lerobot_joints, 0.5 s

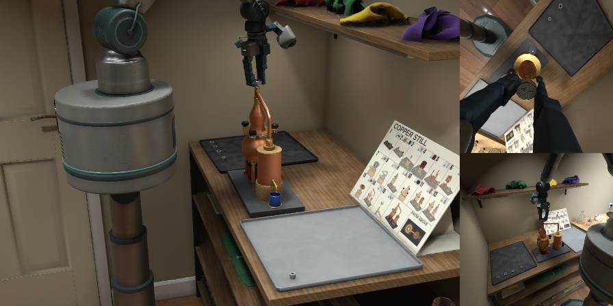R joints -21 33 115 1 26 82, 512 183 389, 10 5 -99, 89 45 11, 33. Torso joints 528. Base. Camera -52 -1567 825, 23 90 -36, 97 -26 -2
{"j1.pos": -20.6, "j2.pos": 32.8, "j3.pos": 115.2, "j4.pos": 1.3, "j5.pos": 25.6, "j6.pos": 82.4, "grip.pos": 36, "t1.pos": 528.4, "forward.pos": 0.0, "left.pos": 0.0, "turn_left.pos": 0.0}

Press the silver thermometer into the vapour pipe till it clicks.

{"j1.pos": -20.5, "j2.pos": 34.4, "j3.pos": 115.2, "j4.pos": 1.3, "j5.pos": 24.1, "j6.pos": 82.2, "grip.pos": 26, "t1.pos": 528.3, "forward.pos": 0.0, "left.pos": -0.1, "turn_left.pos": 0.0}
